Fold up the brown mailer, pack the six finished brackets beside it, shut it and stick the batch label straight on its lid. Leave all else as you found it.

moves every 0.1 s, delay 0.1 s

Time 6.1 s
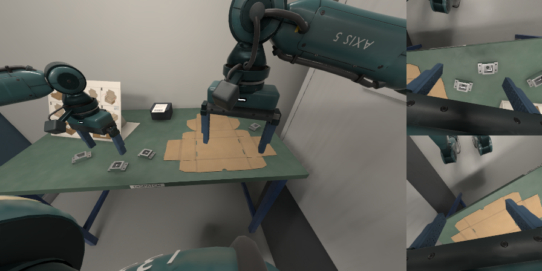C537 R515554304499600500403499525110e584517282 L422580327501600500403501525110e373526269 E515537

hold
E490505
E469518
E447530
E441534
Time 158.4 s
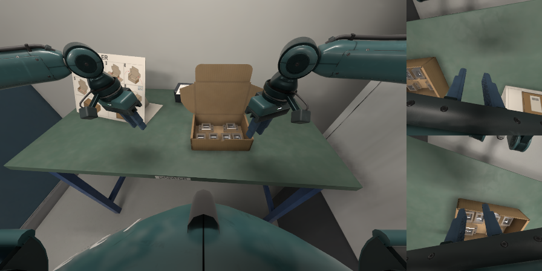C546 R540575326488599505416492446030e610519283 L447582337524596512415514550030e380524276 E500546

R508478530504481503500 L512506529506516493500
R508478530504482503500 L512506529506516493500
R508478531503482503500e493495505 L512506530507516493500
R507478531503481503500 L512506530507516494500
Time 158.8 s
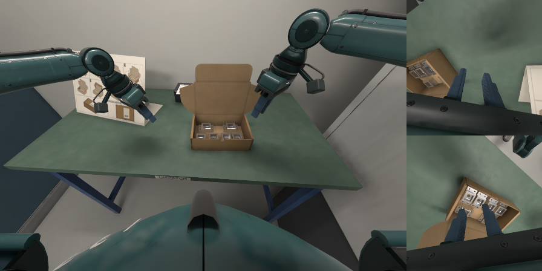C546 R543566338482598505433491427030e608518284 L452585349535593514429517568030e385527283 E500546

R508478530504481503500 L512505528506516494500
R508479530503481503500 L512502527506516493500
R508480530503482503500 L513500525507517493500
R509485531504482503500 L513496523507517493500
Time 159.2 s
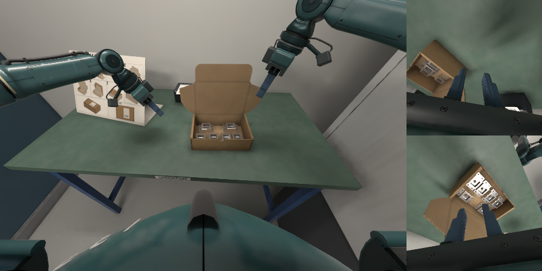C546 R547557351476597503456492410030e602518289 L457586361547587511450516585030e392533290 E500546

R512490531504481503500 L514493520506516494500
R514496531503481502500 L515489517506516494500
R515501531504482502500 L515485515507516493500
R515506531504483503500 L515481512507516493500e520498513
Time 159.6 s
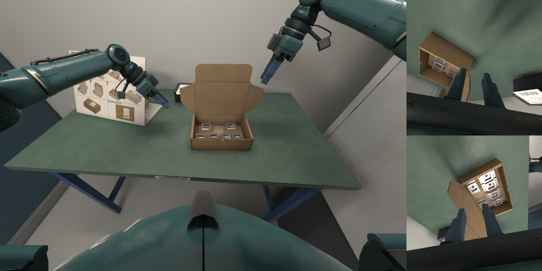C546 R554555366471596499487495401030e593520296 L465580369560580505477511597030e400537297 E500546

R515509528503484503500 L517478509506516494500
R510507517502490501500 L517475508506516494500
L516476506506515494500
L510485503504509496500
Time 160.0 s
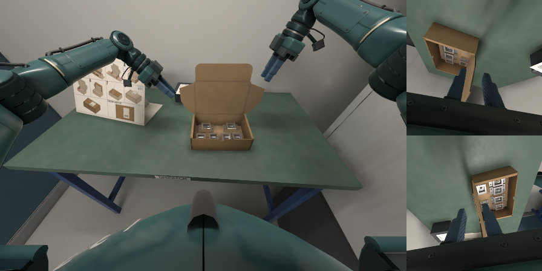C546 R557557372469595497500497400030e583522301 L471571372566575498499504600030e410535302 E500546

hold
hold
hold
hold
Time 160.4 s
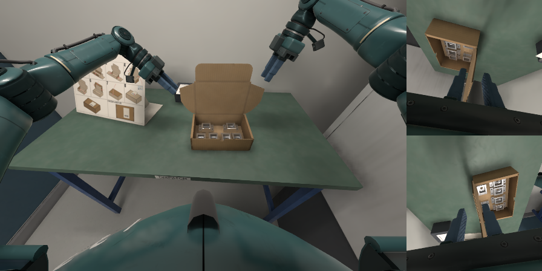C546 R557557372469595497499497400030e583522301 L472570373567574497501503600030e412535303 E500546

hold
R501500500 L500500501
L500500502
R501500500
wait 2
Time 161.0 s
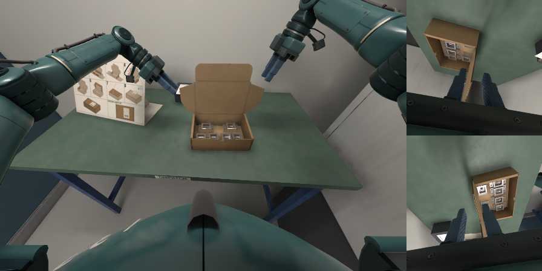C546 R557557372469595498499497400030e584522301 L472570373567574497501503600030e412535303 E500546

R497514498e509503497 L511511498
R494527497 L520521497
R493528498 L520522498
R493520499 L515516499
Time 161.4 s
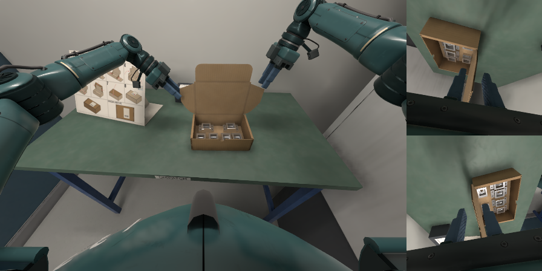C546 R555566371469595497499497400030e587525300 L478577372567574497501503600030e413538303 E500546

R496510499 L508509500
hold
R500500500 L500500500
R500500500500500500470 L500500500500500500470
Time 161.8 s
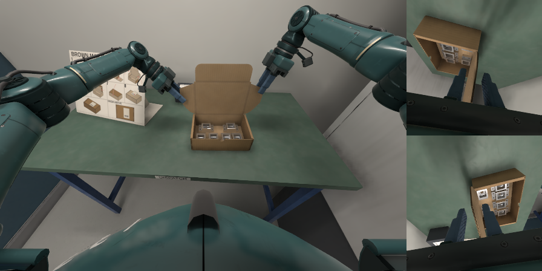C546 R554569371469595498499497400030e588527300 L480579372567574497501503600030e414540304 E500546

hold
hold
R500500500
hold
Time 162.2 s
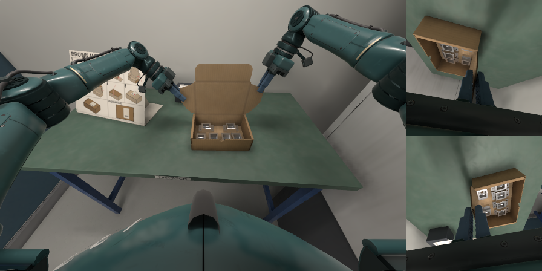C546 R554569371469595498499497400003e588527300 L480579372567574497501503600003e414540304 E500546

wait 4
L500500499
hold
hold
R500500497500508500500 L500500496500492501500
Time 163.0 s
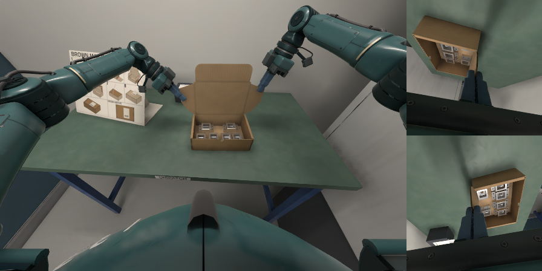C546 R554569371469595498498497400002e588527300 L480579372567574499499502600002e414540304 E500546

R499500494500515500500 L500500493500484501500
R499500493500518500500 L501500491500482501500e471491485
R499500494500518500500 L501500492499482501500e479488489
R499500494500518500500 L502500492499482501500e483489490
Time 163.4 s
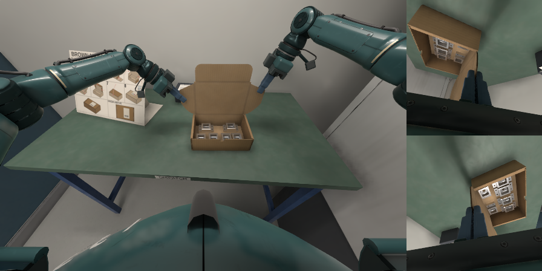C546 R554569369470595506475498403002e597526296 L481579369565574516475502597002e402537298 E500546

R498500494500519500500 L502501493500482501500e486486490
R498500494500519500500 L503501493499482501500
R498500494499519500500e508493492 L503501493499482501500
R497500495499518500500 L504501493499482501500
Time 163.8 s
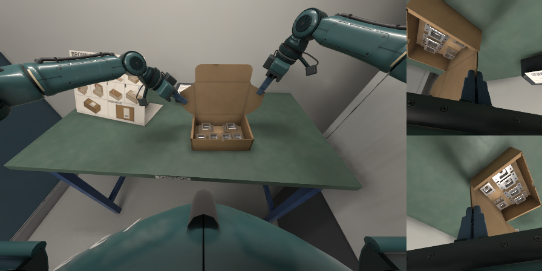C546 R553569366474595515449499414002e602524292 L482579366558574534449501586002e397530294 E500546

R497500495500518500500 L504501494499482501500
R497500495500519500500 L504501494499482501500
R496500495499519500500 L505501494499482501500
R496500495499518500500 L505501495499482501500
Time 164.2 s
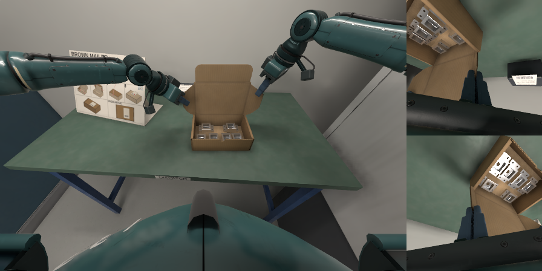C546 R551569364480595523425500434002e604522289 L484579363545574550425500566002e399521293 E500546

R496500495500518500500 L505501495499482501500e516482504
R496500496499519500500 L506501495499482501500
R496500496499518501500 L506501496499482501500
R495500497500518500500 L506501497499482501500
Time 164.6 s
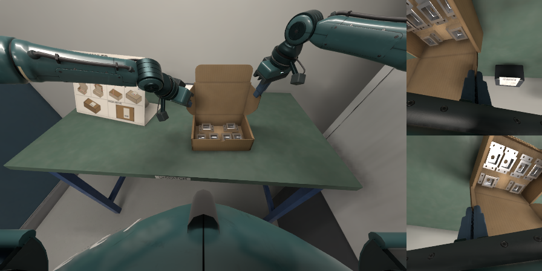C546 R549569362486595527411500454002e604520289 L486579361532574559412500547002e405515295 E500546

R495500497500519500500e495492501 L506501497499481501500
R494500497500519501500e493490502 L506501497499481500500
R494500497500518501500 L506501497500482500500
R495501496502517501500 L506502496502483500500
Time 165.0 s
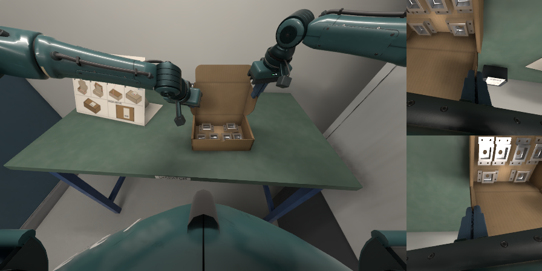C546 R546569361495595532401501484002e601516289 L489579360512573567401500517002e414513298 E500546

R495502493505516501500 L506503495505484500500
R496504491508515501500 L505505494508486500500
R497505490510512502500 L504506493510488499500
R498507488512509502500 L503507493512492499500e519504506
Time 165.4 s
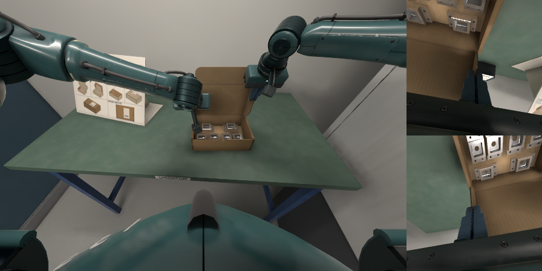C546 R544570357501590544400500502002e603515288 L491580357499564576400500499002e424514302 E500546

R499508487513506501500 L502508492514495500500e517504505
R500510486514503501500 L500509492515497500500
R501510486514502501500 L500510492515499500500
R501511487514501500500e509506494 L499510493515499500500
